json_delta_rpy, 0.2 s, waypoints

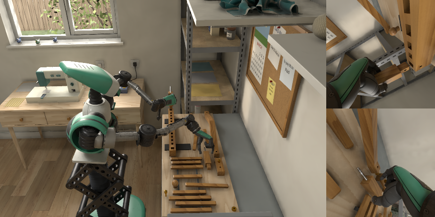R 647 -3 66, 0 -57 -82, 100 1 0, 36, tips 15 12 125, 15 82 126, 6 44 74, -10 40 66, -22 39 60. L 444 478 172, 1 98 -18, -100 1 1, 17, tips 16 -24 124, 15 -67 125, 7 -45 62, -10 -43 56, -22 -42 51. Base. Camera 425 -1316 1185, -2 85 -52, 100 0 -3

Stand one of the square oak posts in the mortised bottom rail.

{"right": {"position": {"x": -0.1, "y": -0.7, "z": -0.3}, "thumb": {"thumb_x": 0.0, "thumb_y": -0.1, "thumb_z": 0.0}, "index": {"index_x": 0.0, "index_y": 0.2, "index_z": 0.0}, "middle": {"middle_x": 0.0, "middle_y": 0.7, "middle_z": 0.1}, "ring": {"ring_x": 0.6, "ring_y": 0.1, "ring_z": 0.1}, "little": {"little_x": 0.3, "little_y": 0.0, "little_z": 0.1}}, "left": {"position": {"x": -0.3, "y": 2.2, "z": -8.1}, "rotation": {"roll": -0.8, "pitch": 0.3, "yaw": 1.3}, "grip": 0.02, "thumb": {"thumb_x": 0.3, "thumb_y": -18.0, "thumb_z": -4.3}, "index": {"index_x": 2.6, "index_y": 16.7, "index_z": -5.4}, "middle": {"middle_x": 0.0, "middle_y": 0.0, "middle_z": -0.1}, "ring": {"ring_x": -0.1, "ring_y": -0.3, "ring_z": -0.2}, "little": {"little_x": 0.7, "little_y": 1.0, "little_z": 0.9}}, "base": {"forward": -0.1, "left": 0.6, "turn_left": 0.0}}
